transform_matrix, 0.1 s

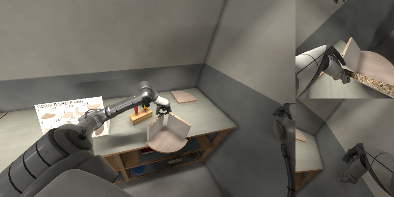R 688 -252 361, 42 -12 -90, 91 9 42, 48, tips 13 19 134, 25 83 135, 7 83 136, -11 84 131. L 565 241 200, 4 -3 -100, -62 78 -5, 6, tips 17 -35 120, 18 -67 124, 7 -47 80, -11 -43 71. Base. Head 36 39. Camera 118 50 717, 64 45 -62, 58 -81 0
right matrix: -0.027 0.905 0.424 0.688 0.988 0.088 -0.125 -0.252 -0.150 0.416 -0.897 0.361; gripper: 0.048; thumb: 0.013 0.019 0.134; index: 0.025 0.083 0.135; middle: 0.007 0.083 0.136; ring: -0.011 0.084 0.131
left matrix: -0.785 -0.618 0.045 0.565 -0.620 0.784 -0.031 0.241 -0.016 -0.052 -0.999 0.200; gripper: 0.006; thumb: 0.017 -0.035 0.120; index: 0.018 -0.067 0.124; middle: 0.007 -0.047 0.080; ring: -0.011 -0.043 0.071
base: 0.000 0.000 0.000
head: 0.621 0.676

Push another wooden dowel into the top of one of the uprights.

right matrix: -0.027 0.906 0.422 0.692 0.988 0.088 -0.126 -0.252 -0.151 0.413 -0.898 0.359; ring: -0.011 0.083 0.131
left matrix: -0.785 -0.618 0.046 0.567 -0.620 0.783 -0.050 0.240 -0.005 -0.068 -0.998 0.199; gripper: 0.019; thumb: 0.014 -0.023 0.126; index: 0.017 -0.075 0.124; ring: -0.011 -0.044 0.071
head: 0.619 0.676
